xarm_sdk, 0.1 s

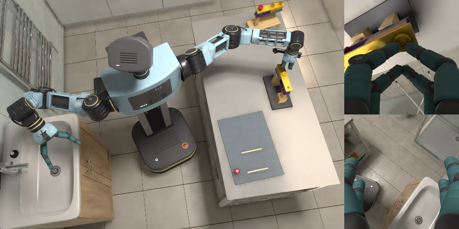R 219 -406 1332, 66 16 -73, 34 -93 10, 112, tips 19 -66 131, 19 66 131, -19 66 131, -19 -66 131. L 169 746 978, 6 5 -100, -73 69 0, 7, tips 19 13 131, 19 -10 132, -19 -5 131, -19 6 130. Base. Camera 668 -76 2379, -35 10 -93, 44 90 -7
right.set_servo_cartesian([219.0, -406.3, 1331.8, 172.0, -42.4, 25.4])
right.set_gripper_position(850)
right.move_thumb(18.6, -65.8, 131.2)
right.move_index(18.6, 65.7, 131.2)
right.move_middle(-18.6, 65.7, 131.2)
right.move_ring(-18.6, -65.7, 131.2)
left.set_servo_cartesian([169.4, 746.1, 978.1, -179.7, 4.6, -133.4])
left.set_gripper_position(50)
left.move_thumb(18.7, 12.6, 130.8)
left.move_index(18.6, -10.2, 131.6)
left.move_middle(-18.6, -4.5, 130.5)
left.move_ring(-18.6, 6.1, 130.3)
base.move(0.0, 0.0, 0.0)

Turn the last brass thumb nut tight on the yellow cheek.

right.set_servo_cartesian([219.1, -406.2, 1331.8, 172.1, -42.4, 25.4])
left.set_servo_cartesian([166.3, 747.7, 976.3, -179.9, 4.5, -127.0])
left.set_gripper_position(0)
left.move_thumb(18.7, 6.1, 127.8)
left.move_index(18.6, 1.3, 125.6)
left.move_middle(-18.6, 1.5, 125.6)
left.move_ring(-18.6, -0.4, 125.8)
